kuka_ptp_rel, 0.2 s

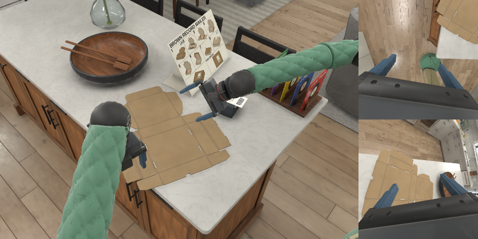R joints 98 33 -93 112 60 -48 -19, 798 98 1235, 56 56 -61, 66 14 74, 110. L joints 143 72 -125 115 110 -99 40, 616 464 1328, 0 0 -100, 0 -100 0, 110. Torso joints 760. Base. Camera 141 614 2049, 56 -39 -73, -58 -82 0

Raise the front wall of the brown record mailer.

R: PTP_REL {A1 -0.64, A2 0.22, A3 -0.08, A4 -1.14, A5 8.04, A6 -8.18, A7 8.79}
L: PTP_REL {A1 0.01, A2 0.05, A3 0.00, A4 -0.01, A5 -0.01, A6 -0.02, A7 -0.04}
